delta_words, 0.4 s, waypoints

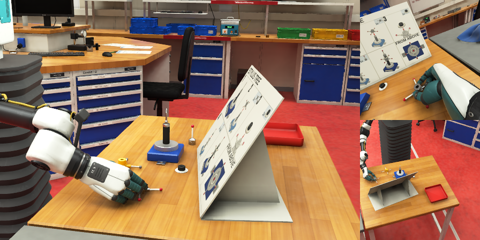R -90 414 894, 52 58 62, 77 0 -64, 9, tips 15 29 125, 15 62 126, 6 44 74, -10 41 66, -21 39 60. Base. Camera 437, 0 28 96, 100 -2 0

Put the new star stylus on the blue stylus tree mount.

R right 1 up 15 away 1 close 9t501512496i502487496m500500495r500500495l501500497 B500500500
